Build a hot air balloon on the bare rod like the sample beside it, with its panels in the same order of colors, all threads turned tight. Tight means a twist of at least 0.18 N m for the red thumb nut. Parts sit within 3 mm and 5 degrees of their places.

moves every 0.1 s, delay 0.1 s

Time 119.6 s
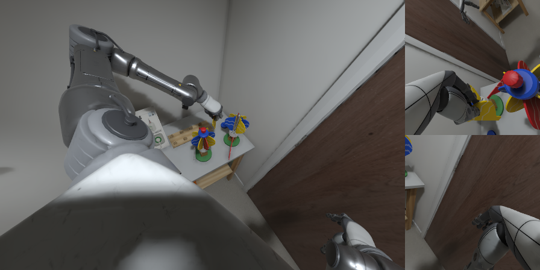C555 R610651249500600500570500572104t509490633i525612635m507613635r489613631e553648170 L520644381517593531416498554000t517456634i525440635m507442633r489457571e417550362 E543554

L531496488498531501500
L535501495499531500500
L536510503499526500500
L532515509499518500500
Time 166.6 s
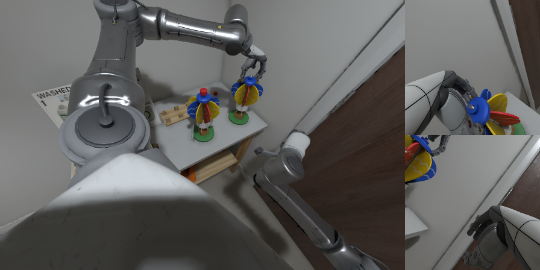C555 R592625325539583540557444559034t514526634i526576636m507576636r489543571e603628221 L557591391502600501405502470050t513486634i527419636m507420635r489453560e444535371 E543554

L500497498t500501500i500499500m500499500
L500496498i500499500
L499494498t500500501i500499499m500499499
L499492499t500501500i500499500m500499500
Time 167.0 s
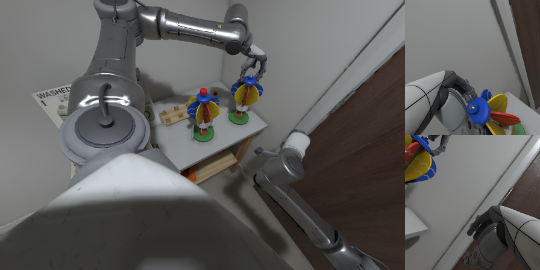C555 R592625325539583540557444559034t514526634i526576636m507576636r489543571e603628221 L557591391502600501405502470053t512488634i527418636m507419635r489453560e444535370 E543554

L500487499t499504500i500495500m500495500
L500482498i500492500m500492500r500502505
L500482498t500501500i499494500r500501505
Lt500498500r500501506
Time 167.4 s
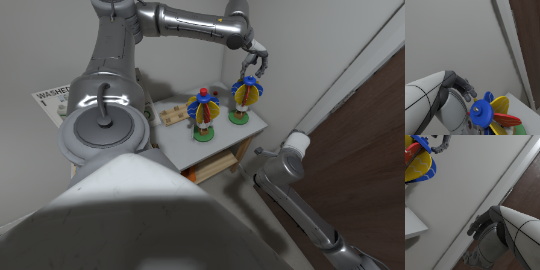C555 R592625325539583540557444559034t514526634i526576636m507576636r489543571e603628221 L557586391502600501405502470061t512491634i527413636m507414635r489453561e444533370 E543554

Lt501497500r500501506
L500499498t501497500
L500499498r500502504
hold
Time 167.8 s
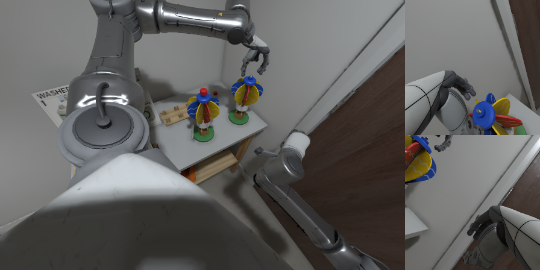C555 R592625325539583540557444559034t514526634i526576636m507576636r489543571e603628221 L557584391502600501405502470063t512489634i526410636m507410635r489455569e444532370 E543554

L499500500t500499500i500501500m500502501
L496505509500496500500t501496500i500505500m500505501
L493510521500491500500t501492500i500508500m500508500
L497515534500482500500t502490500i500510500m500506500
L502516544500475500500t501495500i500505500m500506500
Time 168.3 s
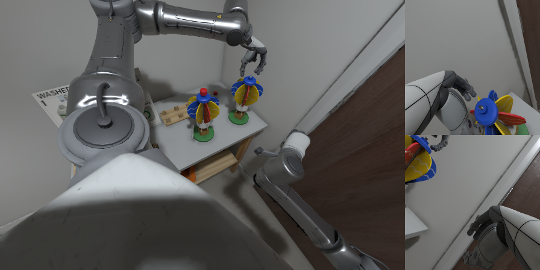C555 R592625325539583541557443559034t514526634i526576636m507576636r489543571e603628221 L556585394502600501406502467057t513486634i526413636m507413636r489457571e443533370 E543554

L505517550500470501500t501497500i500505500m500505500e526511507
L503516552500468501500t500497500
L494516553500467501500t500496499i500504499m500502499
L482519554501469501500t500499500i500500499m500501500
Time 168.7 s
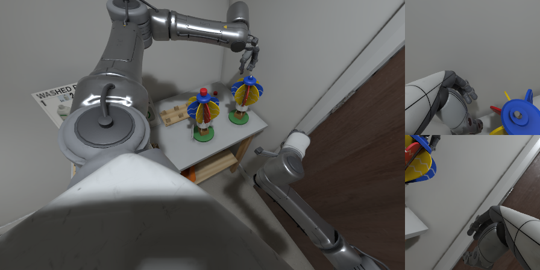C555 R592625325539583540557444559034t514526634i526576636m507576636r489543571e603628221 L557592412501600500423500436042t514479634i526421636m507421636r489457571e451537372 E543554

L471520553501478500500t500499500i500500499m500501500
L464520550501487500500i500499500m499500500
L458518541e489509499
L455517530e483505498
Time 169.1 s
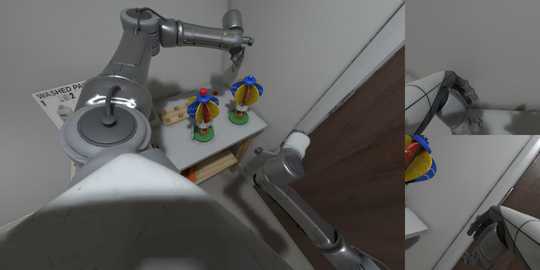C555 R592625325539583540557444559034t514526634i526576636m507576636r489543571e603628221 L547601437500600499452499412038t514477634i526423635m507423635r489457571e455543373 E543554

L455517518e478504497
L460520508m501500500
L472528502
L483535500
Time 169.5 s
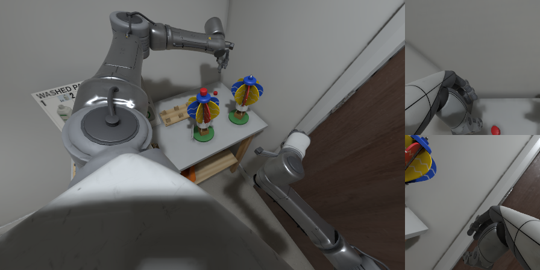C555 R592624325539583541557443559034t514526634i526576636m507576636r489543571e603628221 L530609446500600499453499412038t514476634i526423635m506422635r489457571e445544372 E543554

L493540499
L498540499
L500540498
L499537499501499500500e510521502
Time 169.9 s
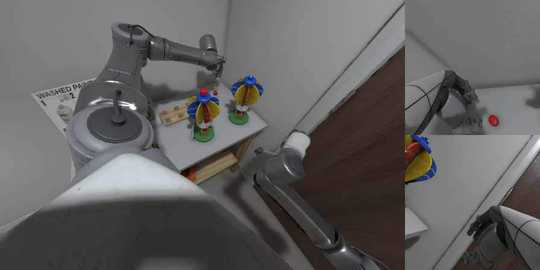C555 R592625325539583540557444559034t514526634i526576636m507576636r489543571e603628220 L525625446500600499453499412037t514476634i526423635m507422635r489457571e444552372 E543554

L500532498e509519501
L500525498e507515500
L500515498
hold
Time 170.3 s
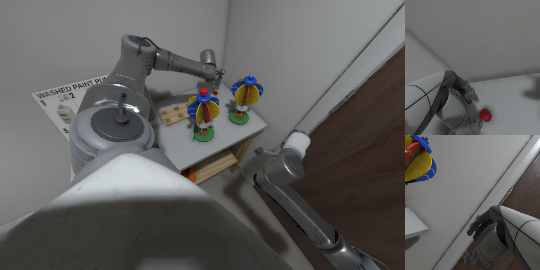C555 R592624325539583540558444559034t514526634i526576636m507576636r489543571e604628221 L525639446500600500454500411037t514476634i526423635m507422635r489457571e446559372 E543554

hold
hold
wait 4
L500508497
L500519497
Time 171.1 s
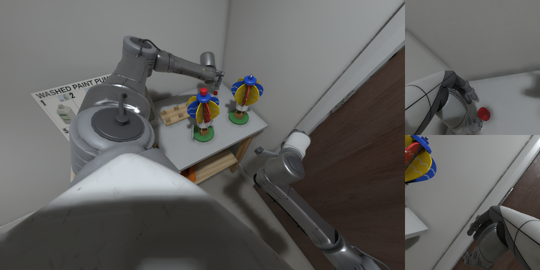C555 R592624325539583540557444559034t514526634i526576636m507576636r489543571e603628221 L525640447500600500454500411037t514476634i526423635m507422635r489457571e447560372 E543554

L500525497500501500500
L500522498
L500512499
hold
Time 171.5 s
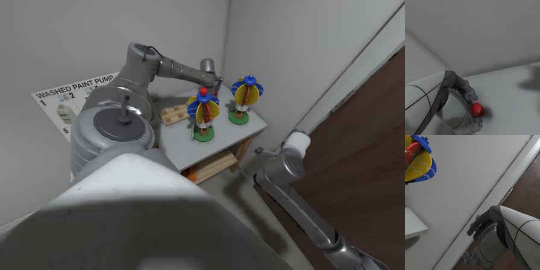C555 R592624325539583540557444559034t514526634i526576636m507576636r489543571e603628221 L525649446500600500453500412037t514476634i526423635m507422635r489457571e448565372 E543554

hold
hold
R495503511501500504500t500499500i499501500m500501500 Lt500499500i500501500m500502500
R488507524501500510500t499495500i499504500m500504500e487500520 Lt501495500i500504500m500505500
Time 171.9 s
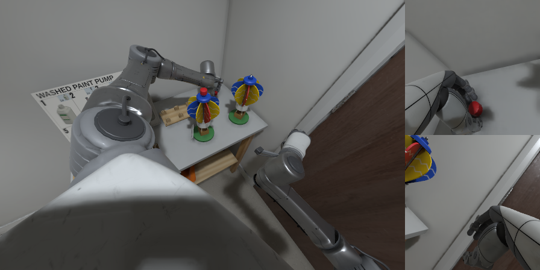C555 R592624325539583541558444559034t514526634i526576636m507576636r489543571e603628221 L525650446500600500453500412037t514476634i526423635m507422635r489457571e448566372 E543554

R481511540502500519500t499492500i500508500m500508500e477502530
R477513550503500526500t498490500i500510500m500510500e470503533 L500498499t501496500i500504500m500505500
R474516555505500533500t498489500i500511500m500511500e467504533 L500496498t501496500i500504500m500505500
R474516555507501536500t498489500i500511500m500511500e479496530 L500493498i500504500m500505500
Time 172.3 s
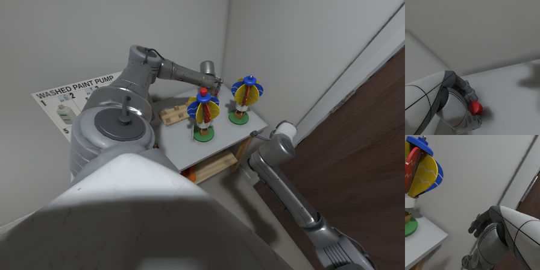C555 R583630343514589543572461558052t513517634i526585636m507585636r489543571e595629231 L525651446500600500453500412027t515471634i526427635m507428635r489457571e449566372 E543554

R473517555509501536500t499491500i500509500m500509500e482493528 L500487498t501496500i500504500m500505500
R474517554510501533500e488489526 L500479498500499500500t500501500i500504500m499500500
R474516548509500525500e485491524 L501467498500498500500i500504500
R477514540507500517500e481493523 L501455497500496500500t500495499i499501500m500503499
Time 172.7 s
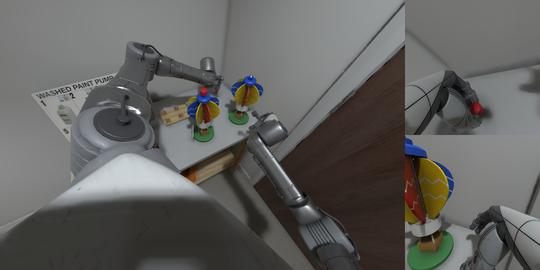C555 R571638366474580553584492554072t511507634i526595636m507595636r489543571e587627243 L525645446500600500454500411024t515471634i526431635m507431636r489457571e447563372 E543554

R478511533505500509500e482491523 L502441495500492500500t501487497i499502499m500506498r500499497
R481509527e492485525 L502434493499489500500t502483495i499504498m500508497r500500497
R484507522e499480524 L504430492499487500500t501485496i499506498r500500497
R488506518e500481522 L505430491500485500500t501487496i499507498m500508497r500500497
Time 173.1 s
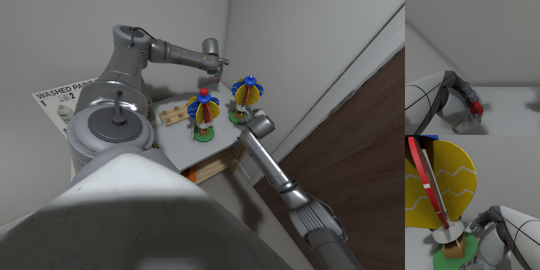C555 R562642380465574557584499554073t511507634i526595636m507595636r489543571e582622252 L526621444500600500465500406020t516468634i526430635m507432635r489456568e444552372 E543554

R493503510e499487514 L506430491500484501500t501487497r500500497
Re499495507 L506430490500482501500t501487497r500500497
R500498499500500500500 L508430487499482501500t501487497r500499497
L510432482499481501500t501487496r500499497
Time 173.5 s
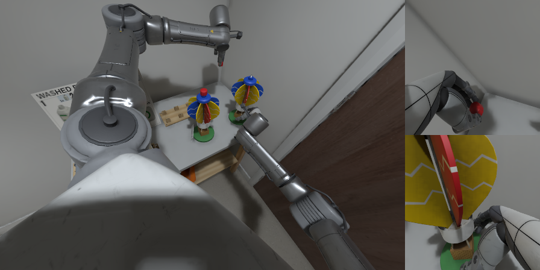C555 R560644384465574557584498554073t511507634i526595636m507595636r489543571e582618257 L528597442500600501484501401020t515468634i526431635m507433635r489456565e445540371 E543554

L515436474500481501500t501486496r500499497e525475500
L519443467500481501500t501486496
L525456457500481501500t501487496r500499498
L529470450499482501500t501487496
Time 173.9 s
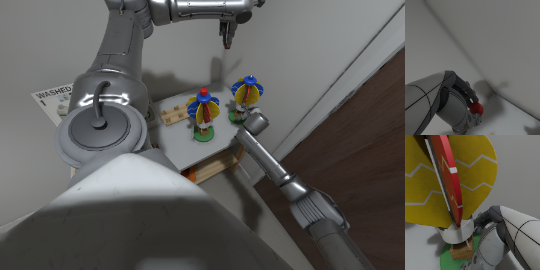C555 R560643385465574557585498553073t511507634i526595636m507595636r489543571e582617258 L534569431500600500514500401020t515468634i526431635m507433635r489455562e452530371 E543554

L533484444499483501500t501487496r500498499e539489500
L535493440499483501500t501487496e541480496
L535498439499484501500t501487496e542469491
L533499443500486501500t501487496e541461485
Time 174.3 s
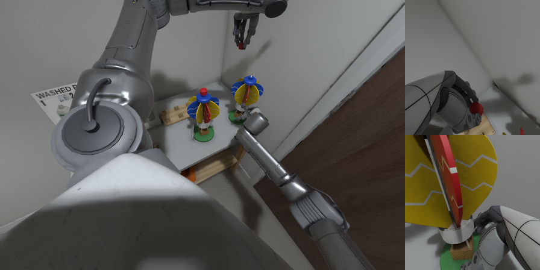C555 R560644385465574557584498553073t511507634i526595636m507595636r489543571e582617258 L546564408500600500537500407020t516468634i526431635m507433635r489453560e465523370 E543554

L526501454500490500500t501487497e535469486
L518506467499493500500t501487497e527479488
L510520480499494500500t501487497e521488492
L506532488499494500500t501486496e519493494
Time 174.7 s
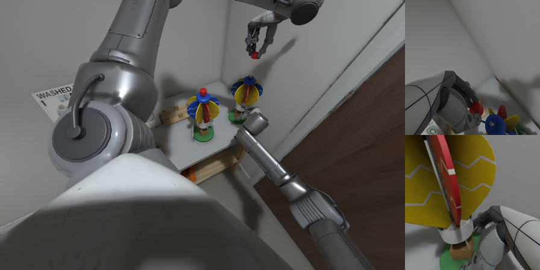C555 R559643385465574557584498553073t511507634i526595636m507595636r489543571e582617258 L556566392500600500550500413020t515469634i526431635m507433635r489453560e478511365 E543554

L503533494t501486496e513502499
L501526497t501486496
L500514498500500500500t501487496
Lt500487496
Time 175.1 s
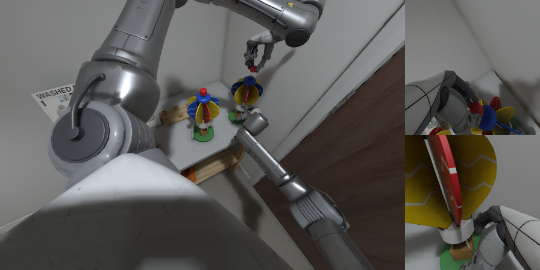C555 R559644385465574557584498553073t511507634i526595636m507595636r489543571e582617258 L557579390500600500553500415020t515468634i526431635m507433635r489453560e482510364 E543554

Lt500487496
Lt500487497
R500500498 Lt500487497
R499505499 Lt500487497
R499509499 Lt500486496
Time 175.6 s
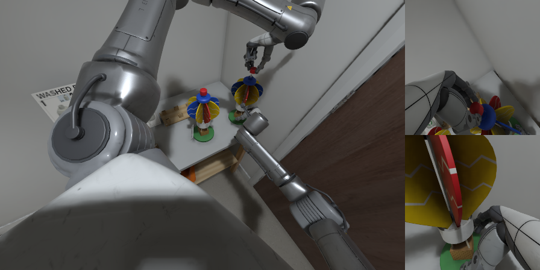C555 R559644385465574557584498553073t511507634i526595636m507595636r489543571e582617258 L557579390500600500553500415020t515469634i526431635m507433635r489453560e483511364 E543554

R499511499500501500500 Lt500486496
R500509499 Lt500486496
R500509499 Lt500487496
R501510499 Lt500487496
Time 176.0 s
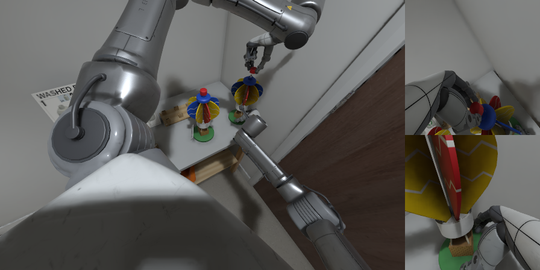C555 R559647385466574558585498553073t511507634i526595636m508596635r489543571e580619258 L557579390500600500553500415020t515468634i526431635m507433635r489453560e483511364 E543554

Lt500487496
Rt500498500 Lt500487496
R501510499t500498499m498499501 Lt500487497
Rm497499501 Lt500487497
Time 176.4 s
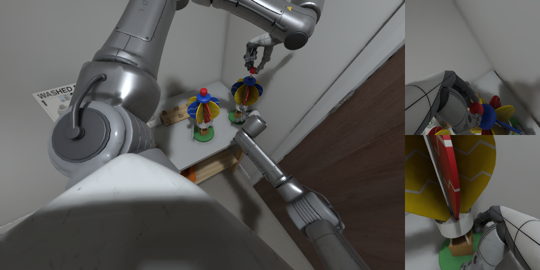C555 R559647385465574558585498553072t511507634i526595636m508596635r489543571e580619258 L557579391500600500553500415020t515468634i526431635m507433635r489453560e483511365 E543554

Lt500487497
R501511499 L499501499t500486496
R501512499m496499501 L498504499t500486496
L498505500t500486496
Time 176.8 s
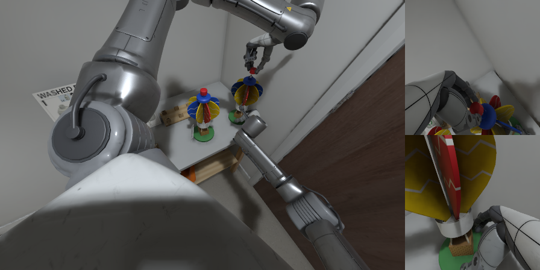C555 R559647386466574558585498553073t511507633i526595636m508596635r489543571e580619258 L557579390500600500553500415020t515469634i526431635m507433635r489453560e483511365 E543554

Rt500498501 L499505501t500487496
L500505501t500487496
Rm495498502 L500506500t500487496
L500506499t500487496
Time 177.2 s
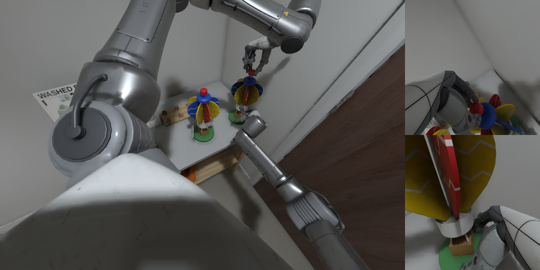C555 R559647386465574558585498553073t511507634i526595636m508597635r489543571e580619258 L556582391500600500553500415020t515469634i526431635m507433635r489453560e483512366 E543554

R501512499t499497500 L500505500t500487497
R501512499 L501503500t500487497
Lt500487497
Rm495498501 Lt500486497i500505499
Lt500486497
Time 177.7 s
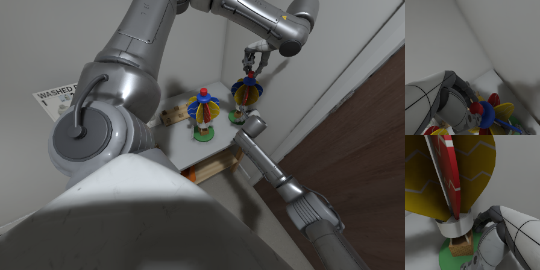C555 R559647386466574558585497553073t511507634i526595636m507596635r489543571e580619258 L556583391500600500553500415020t515469634i526432635m507433635r489453560e483513366 E543554

Rt499497500 Lt500486497
Rm495498501 L501501500500505500500t500486496
Rt499496500 L503500500500514500500t500486496
R501512499 L503500500500530500500t500487496
L502501500500546500500t500487496e459502505
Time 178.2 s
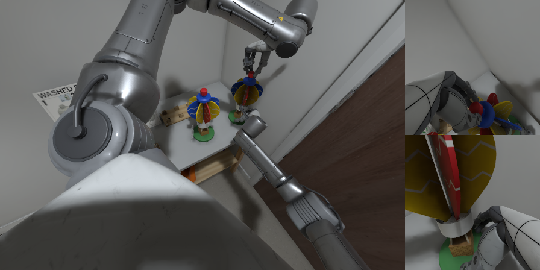C555 R559647386466574558585497553073t511507634i526595636m507596635r489543571e580619258 L557583391499600500542500409020t516468634i527431635m507433635r489453560e481513366 E543554

Rm495497502 L501501500500557499500t500487496
L501500499499560499500t500487496e443507503
L501500499499561500500t500487496
Rm495497501 L501501499499561499500t500487496
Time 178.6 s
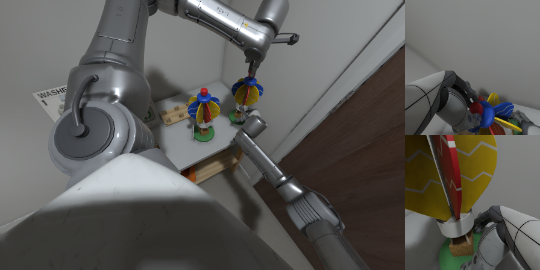C555 R560647386466574558585497553073t511507634i526595636m507596635r489543571e581619258 L557583391499600500476500403020t516468634i526432635m507433635r489453560e463515368 E543554

Rt499496499m495498501 L500500499499557499500t500487496e463505496
R501512499 L500500499499552499500t500487496
L501500499499548499500t500488497
L501500500499545499500t500487497
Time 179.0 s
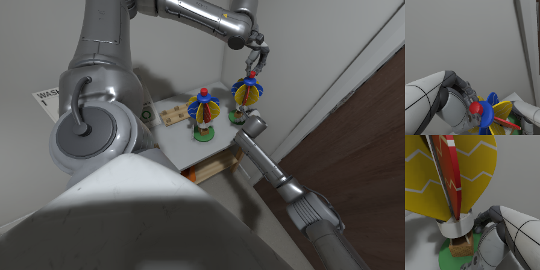C555 R560647386466574558585497553074t511505633i526595636m507595635r489543571e581619258 L557583391499600501409499457020t516468634i526432635m507433635r489453560e448517367 E543554

L501500500499544499500t500487497e507519508
L501500500500547500500t500487497e514537514
Rm495499501 L500500500499553500500t500486496e527542516
Rt500498500m495500501 L500500500499558500500t500486496
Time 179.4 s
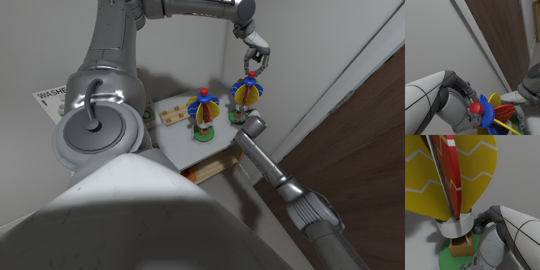C555 R560647386466574559585496553074t511505633i526595636m507595635r489543571e580619258 L557583391500600501402499521020t515468634i527432635m507433635r489453560e450524370 E543554

L501500500499561501500t500487497i498506498
L501500499500559501500t500487497
Rt500498501 L501500499500554501500t500488497e563509499
L500500500500542501500t500487496
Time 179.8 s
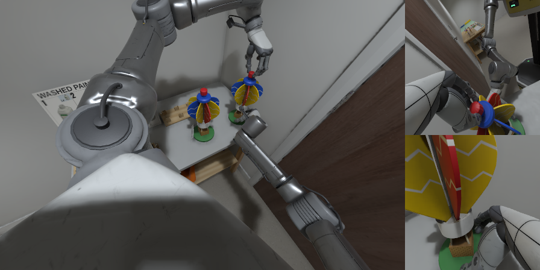C555 R559647386466574559585497553074t511505633i526595636m507595635r489543571e580619258 L557583391501600500449500586020t515468634i526431635m507433635r489453560e468536373 E543554

Rt500499501m496501502 L500499500500523502500t500487496
L500499500500508502500t500487496
Rt499500500m498499501 Lt500487497
Rt500505500i500497500m500497500r500500498 Lt500487497
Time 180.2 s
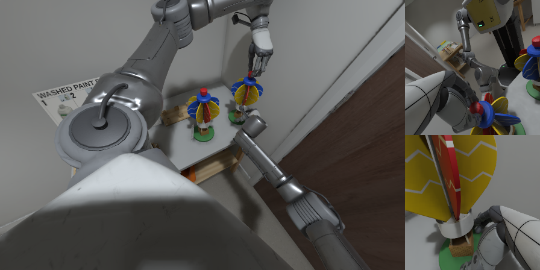C555 R559647386466574558585497553073t511506634i526595636m506595635r489543571e580619258 L557583391501600499475501597020t515468634i526431635m507433635r489453560e481536372 E543554

Rt500511500i500495500m500494500r500500497 L500500500t500492498i499504499m500504499
Rt500513500i500494500m500493500r500500497 Lt500499500i500501500m500501500
R501511499499500500500t500510500i500497500m499495500r500500497 L500500500501496501500t500501500i500499500m500499500
Rt500508500i500501500m498496500r500500497 L500500500500487501500e489497501
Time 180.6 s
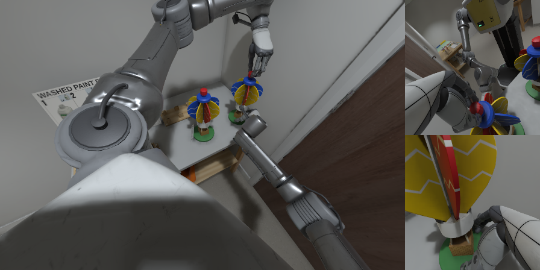C555 R559647385465574558585499553068t512508634i525590636m509595635r489544568e580619258 L557583391500600500475500597021t515469634i526431636m507432635r489453560e481536372 E543554

R502511500t500505500i500503500m498498501r500500497 L499501500500475500500t500501500i500499500m500499500
R502512500t500503500i500503500m498499501r500500497 L499500500500459500500i500499500m500499500e455489501
Rt500502500i500502500r500501498 L499500500501446500500t500503500i500496500m500496500
Rt500501500i500502500m498500501r500501500 L499500500501440499500m500497500
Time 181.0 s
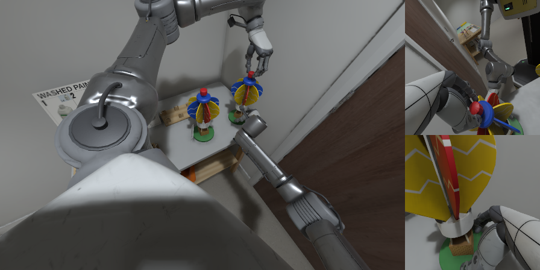C555 R559647385465574558585499553069t512508634i526592636m509594634r489544565e580619258 L557583391499600500437499577024t515471634i526429636m507431635r489453560e470534373 E543554

Rr500501502 L500500499500441498500i500498500
Rr500500503 L501499498500447498500m500498500r500502505e463475489
Rt499500500i500501500m498500501r500499503 L501500498500452499500m500498500
L501500498501454499500r500501506
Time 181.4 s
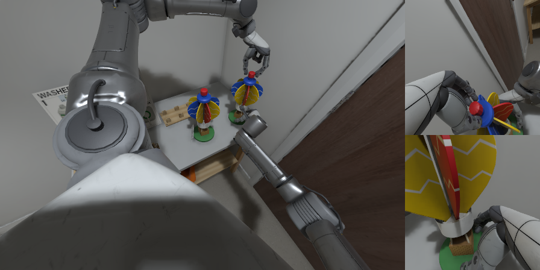C555 R559647386465574558585499553070t512508634i526594636m509595634r489544566e581619258 L557583391498600500401498510030t515473634i526426635m507427635r489454563e451526370 E543554

Rr500500502 L501500498501454499500m500499500r500501506
L501500498501452499500r500501505e501494498
Rm498501501r500500502 L501500498501448499500r500502504
L502500499501443499500r500501502
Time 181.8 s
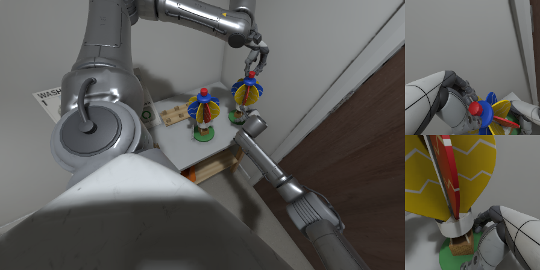C555 R559647386465574558585499553071t512508634i526595636m509595634r489544569e581619258 L556583391499600499416499446031t515473634i526426635m507426635r489456570e447520368 E543554

L502500500501440500500e540496505
Rt500499500 L503500500501439500500
L502500499502439501500e558491500
L502499499501441501500e560488495
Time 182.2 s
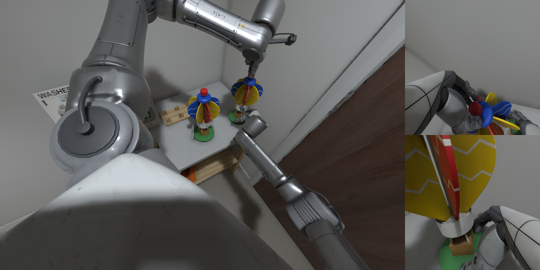C555 R559647386465574558585499553071t512508634i526595636m509595634r489544570e580619258 L557584391500600499473499404031t515473634i526426635m507426635r489457571e460519370 E543554

L502499500501446502500
L501499500501455502500e547494492
L501499499501474502500
L500499499501490501500
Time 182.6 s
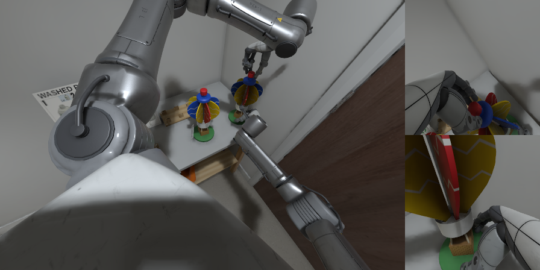C555 R559647386465574558585499553071t512508634i526595636m509594634r489544570e580619259 L557584391501600499546499411031t515473634i526426635m507426635r489457571e480516367 E543554

hold
hold
hold
hold
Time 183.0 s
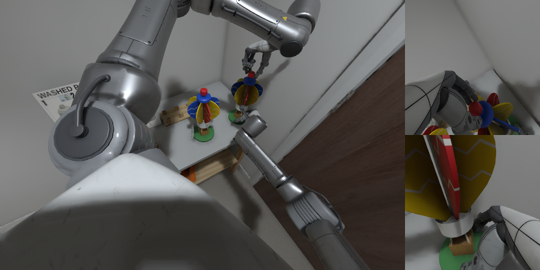C555 R559647386465574558585499553071t512508634i526595636m509595634r489544570e580619258 L557583390500600500553500415031t515473634i526426635m507426635r489457571e483515366 E543554

L501501501
L501502501
hold
hold
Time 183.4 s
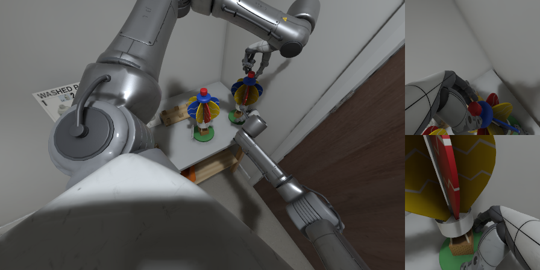C555 R559647386464574558585499553071t512508634i526595636m509595634r489544570e580619258 L557584391500600500553500415031t515473634i526426635m507426635r489457571e484515367 E543554

hold
L499500499t501496500i499504500m500503500
L498500499t501494500i499505500m500505500
Li500506500m500505500
Lt501495500i500501500m500505500
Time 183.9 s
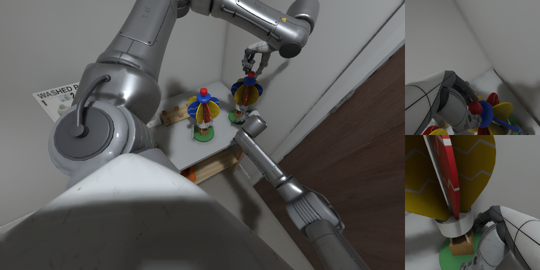C555 R559647386464574558585499553071t512508634i526595636m509595634r489544570e580619258 L556584390500600500553500415023t515469634i526429636m507429635r489457571e483515367 E543554

L501500500t500501500m500505500
L502500501500501500500t500497499i499504499m500501499
L502500501500504500500t501492498i499507498m500503498r500500498
L502500500500510500500t501491498r500500497
L501500500499527500500t501490497m500504498r500500497
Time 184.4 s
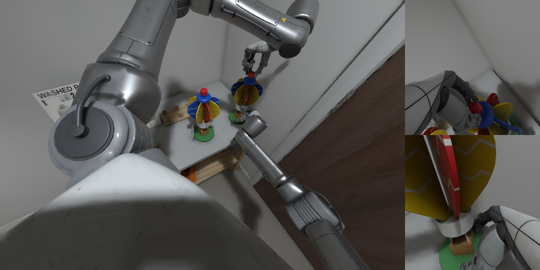C555 R559647386465574558585499553071t512508634i526595636m509595634r489544570e580619258 L557584391500600500552500415022t515469634i526430636m507431636r489457571e483515367 E543554

L501500500499544500500t501489497i499506498m500505498r500500497
L500500500500553500500t501489497r500500497e451505505
L500500500500554499500t501487496i499507498r500500497
L500500500499554499500t501486496i499508498m500506498r500499497
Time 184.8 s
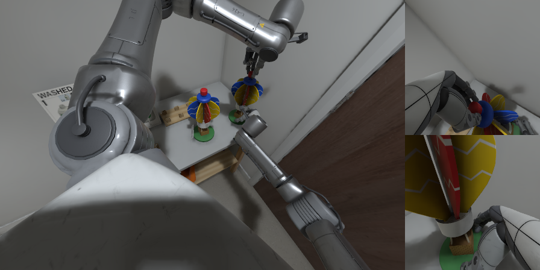C555 R559647386465574558585499553070t512508634i526595636m509595634r489544570e580619258 L557584391499600500501500400020t516468634i526431635m507432635r489457567e469517369 E543554

L500500500499555499500t501486496r500499497e454507498
L500499500499555499500t501486496r500499497
L500499500499555499500t501486496r500499497
L500499500499551499500t501486496
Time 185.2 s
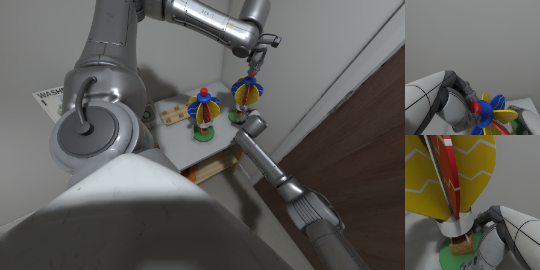C555 R559647386465574558585499553070t512508634i526595636m509595634r489544570e581619258 L557584391498600500431499427019t516467634i526431635m507432635r489456563e451519368 E543554

L500500501499547499500t501486496r500499498
L501500501499545500500t501486496r500498499
L501499501499546500500t500486496e512521509
L501499500499547500500t500486496e521531513
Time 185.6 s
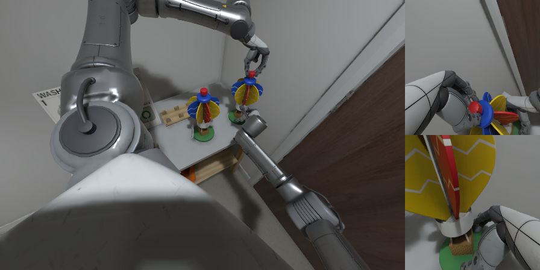C555 R559647386465573558585499553070t512508634i526595636m509595634r489544570e580619258 L557584391499600501401499488019t516467634i526431635m507432635r489454560e448520368 E543554

L500499501498550500500t501486496
L501499500498553500500t500486496
L502499500498555501500t500487496
L501499500499554501500t500487497e560514503
